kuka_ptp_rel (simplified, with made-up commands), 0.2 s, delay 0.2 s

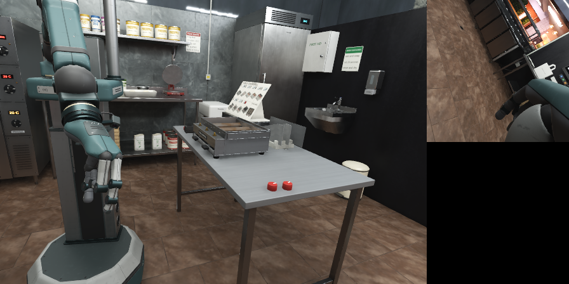R joints -24 64 67 0 -20, 757 319 988, 30 -9 -95, 75 64 17, 39, tips 15 10 124, 15 83 125, 6 44 74. Torso joints 774. Base. Camera 1129 443 1205, -94 18 -29, 17 98 6

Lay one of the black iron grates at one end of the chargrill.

PTP_REL {A1 0.01, A2 -0.18, A3 0.29, A4 -0.15, A5 0.00}
SET_base({forward -21.9, left 0.1, turn_left -0.69})
